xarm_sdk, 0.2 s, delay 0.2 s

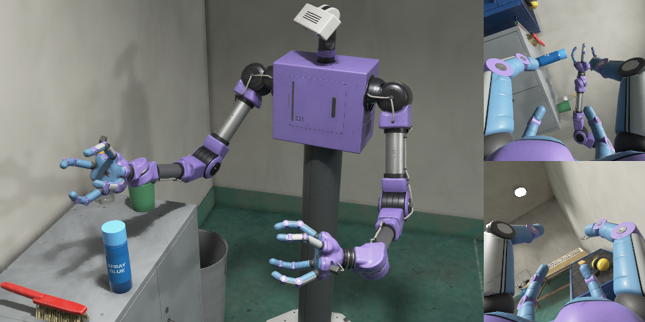R 871 -421 370, 91 -1 41, 39 -23 -89, 104, tips 0 -62 179, 62 0 179, 0 62 179, -62 0 179. L 689 99 148, 40 -91 13, 38 30 88, 130, tips 0 75 179, 74 0 179, 0 -74 179, -74 0 179. Camera 1932 601 1089, -81 -40 -44, -44 90 -2
right.set_servo_cartesian([870.7, -420.8, 369.6, -65.5, -11.7, -96.0])
right.set_gripper_position(454)
right.move_thumb(0.0, -62.0, 178.7)
right.move_index(62.0, 0.0, 178.6)
right.move_middle(0.0, 62.0, 178.6)
right.move_ring(-62.0, 0.0, 178.6)
left.set_servo_cartesian([688.7, 98.9, 147.7, 81.2, 27.7, 19.9])
left.set_gripper_position(564)
left.move_thumb(0.0, 75.0, 179.3)
left.move_index(74.3, 0.0, 179.1)
left.move_middle(0.0, -74.3, 179.0)
left.move_ring(-74.4, 0.0, 178.9)

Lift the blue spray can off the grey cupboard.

right.set_servo_cartesian([901.2, -405.8, 368.5, -73.1, 0.5, -106.8])
right.set_gripper_position(457)
right.move_thumb(0.0, -62.3, 178.8)
right.move_index(61.9, 0.0, 178.4)
right.move_middle(0.0, 61.9, 178.4)
right.move_ring(-61.9, 0.0, 178.4)
left.set_servo_cartesian([740.5, 12.2, 136.0, 84.0, 35.2, 19.1])
left.set_gripper_position(566)
left.move_thumb(0.0, 74.9, 179.3)
left.move_index(74.6, 0.0, 179.1)
left.move_middle(0.0, -74.6, 179.1)
left.move_ring(-74.5, 0.0, 179.0)
